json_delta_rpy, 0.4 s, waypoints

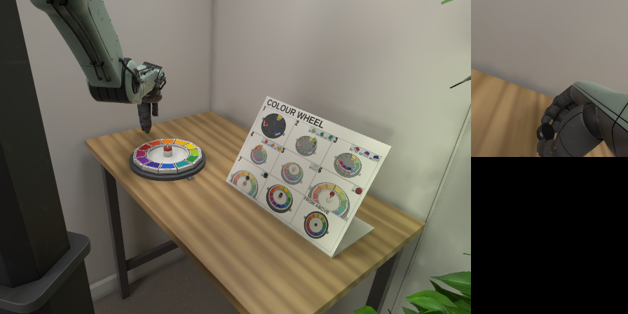R 740 208 65, 0 0 -100, 86 51 0, 23, tips 19 34 148, 31 77 150, 8 74 149, -14 52 68. Base. Camera -385 -396 615, 86 19 -47, 25 -97 5

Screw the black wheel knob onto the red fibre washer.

{"arm": {"position": {"x": -21.7, "y": -28.4, "z": 26.6}, "rotation": {"roll": 0.3, "pitch": 0.2, "yaw": 21.7}, "grip": 0.07, "thumb": {"thumb_x": 2.9, "thumb_y": 24.0, "thumb_z": -8.0}, "index": {"index_x": -2.0, "index_y": -15.0, "index_z": -5.0}, "middle": {"middle_x": 0.0, "middle_y": -9.0, "middle_z": -3.0}, "ring": {"ring_x": 0.0, "ring_y": 0.1, "ring_z": 0.0}}}
